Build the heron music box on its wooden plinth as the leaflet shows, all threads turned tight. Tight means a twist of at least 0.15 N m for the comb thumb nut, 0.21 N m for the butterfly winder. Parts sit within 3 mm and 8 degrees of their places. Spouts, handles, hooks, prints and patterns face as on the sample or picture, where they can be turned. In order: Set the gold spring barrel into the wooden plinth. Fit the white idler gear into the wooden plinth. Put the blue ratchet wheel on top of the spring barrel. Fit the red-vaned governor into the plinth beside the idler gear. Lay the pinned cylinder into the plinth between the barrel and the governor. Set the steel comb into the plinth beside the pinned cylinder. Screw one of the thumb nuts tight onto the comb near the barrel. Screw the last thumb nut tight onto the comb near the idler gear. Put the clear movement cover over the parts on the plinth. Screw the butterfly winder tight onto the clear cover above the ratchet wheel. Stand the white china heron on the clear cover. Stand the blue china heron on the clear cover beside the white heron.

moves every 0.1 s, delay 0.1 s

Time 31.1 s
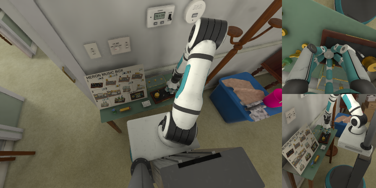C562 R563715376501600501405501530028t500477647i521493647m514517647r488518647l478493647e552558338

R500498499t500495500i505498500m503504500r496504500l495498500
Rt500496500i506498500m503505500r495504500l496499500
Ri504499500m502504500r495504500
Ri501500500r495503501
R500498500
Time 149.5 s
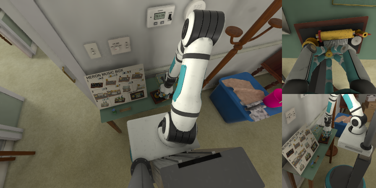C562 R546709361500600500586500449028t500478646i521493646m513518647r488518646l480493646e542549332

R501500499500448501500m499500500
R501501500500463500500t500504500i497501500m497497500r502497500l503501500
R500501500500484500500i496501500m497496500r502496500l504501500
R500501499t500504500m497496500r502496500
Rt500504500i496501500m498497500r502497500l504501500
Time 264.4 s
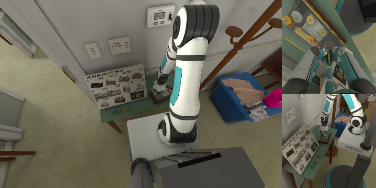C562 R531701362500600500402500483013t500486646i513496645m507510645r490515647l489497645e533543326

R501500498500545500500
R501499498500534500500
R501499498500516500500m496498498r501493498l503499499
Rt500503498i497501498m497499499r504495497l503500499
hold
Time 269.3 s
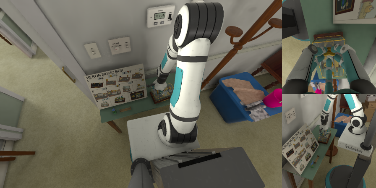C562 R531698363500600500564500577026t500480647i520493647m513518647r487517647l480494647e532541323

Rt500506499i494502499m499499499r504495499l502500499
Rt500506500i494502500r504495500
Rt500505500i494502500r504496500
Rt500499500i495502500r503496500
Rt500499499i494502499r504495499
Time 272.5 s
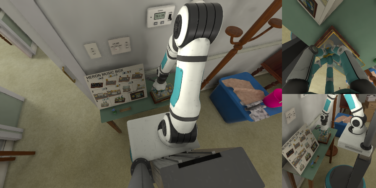C562 R531698363500600500598500518015t500483644i515490646m513513643r496511645l482504642e532541323

R500500498t500490502i518500499m506511503r490511501l481484504
Ri507500501m503506502r494506501l489488503
R500499499i499501501m500502501l501498501
R501497499i495501501m499499500l506502500
R501496499l508504500
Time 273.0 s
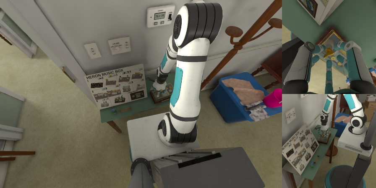C562 R531698363500600500598500518043t500471647i531491646m519526647r484523647l465488647e532541323

Rm498498500
hold
hold
R501498499
R501492500m500499500
R504485502
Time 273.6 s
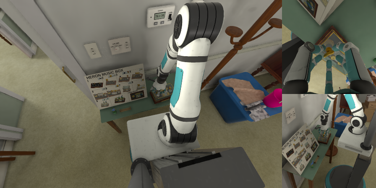C562 R531697363500600500598500518042t500471647i528491646m517524647r483523647l472491647e532541323

R513481510500498500500
R523481519500496500500
R533486528500495500500
R539492533500495500500t500498500i501499501m501501500r499502500l499500500
R542497535500495500500t500495500i505498501m503504500r497504500l496499500
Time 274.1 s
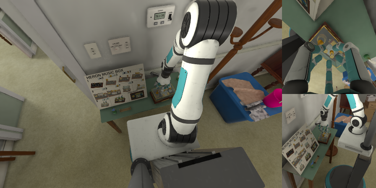C562 R540689371500600500597500523041t500471647i528491646m517523647r483523647l472491647e537538319

R542499536500494500500t500491500i508497500m505507500r495507500l492498500
R542501535501494500500t500492500i508497500m505507500r495507500l492497500
R542503535501494499500
R541504535500494499500r498502500
R541504536500494500500i501500500l499500500
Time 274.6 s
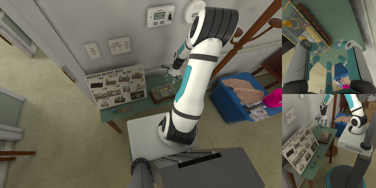C562 R562689391500600500594500533059t500462647i536488647m522530647r478530647l464488647e548547328

R541504535501494500500
R540505534501494499500
R536506531501495499500
R531507527501496500500
R521509518501497500500
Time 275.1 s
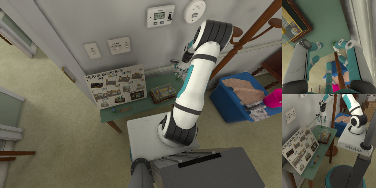C563 R583692410500600500590500543061t500461647i537488647m523531647r477531647l463488647e558561338

R511509509
R504507503500499499500
R501504500
R499502499
hold
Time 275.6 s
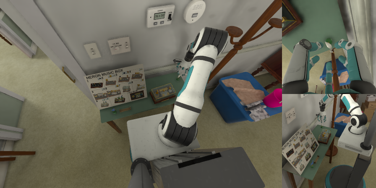C563 R590697415500600500589500546061t500461647i537488647m523531647r477531647l463488647e562568342

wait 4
R499499499
hold
hold
hold
R499506498
R498515498
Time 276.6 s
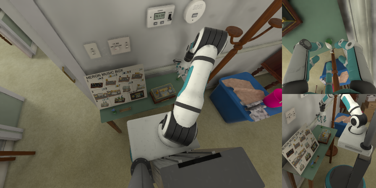C563 R589697415500600500589500546061t500461647i537488647m523531647r477531647l463488647e561568342

R498523499
R500528500
R500530499
R500529499
R500524499
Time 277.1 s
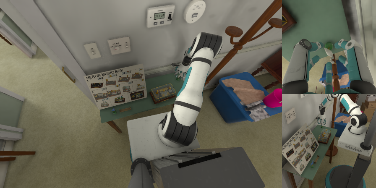C563 R589710415500600500589500546061t500461647i537488647m523531647r477531647l463488647e563577346

R500521498
R500516499
R499512499
R499507499
R500504499
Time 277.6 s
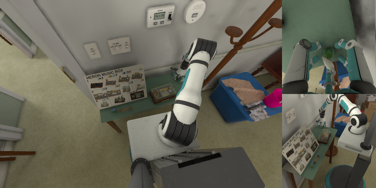C563 R589720415500600500589500546061t500461647i537488647m523531647r477531647l463488647e564584349

R500501499
hold
Rt500502500i498501500m499499500r501498500l502501500
Rt500505500i494502500m497496500r503496500l506502500
Rt500509500i491503500m495493500r505493500l509503500
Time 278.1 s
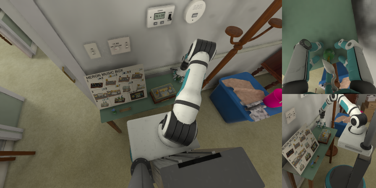C563 R589722415500600500589500546059t500462647i536489647m523531647r478530647l464489647e564585349

Rt500510500i490503500m493491500r507491500l511503500
Rt500511500i489503500m493490500r507490500l511503500
Rt500503499i495501498m498497498r503497498l504501498
Rt500506497i490503496m495493496r505493496l509503496
Rt500502500i498501500m499498500r502498500l503501500
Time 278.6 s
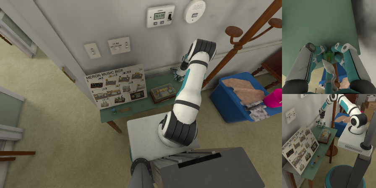C563 R589722415500600500589500546034t500475646i523492646m515521646r486520646l477492646e564585349

Rt500501500i499500500m500500501r500499500l501500500
Rt500503499i494502497m497496498r503495498l505502497
Rt500507496i489504494m493491494r507491494l511504494
Rt500508496i487504494m493490494r508490494l512504494
Ri488504494m494492495
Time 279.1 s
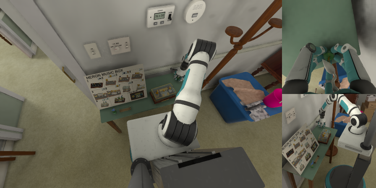C563 R589722415500600500589500546028t500478645i521493645m513518644r487518645l479493645e564585349

hold
Rt500506497
Rr506491494
hold
R500498499
R500492499
R499484498
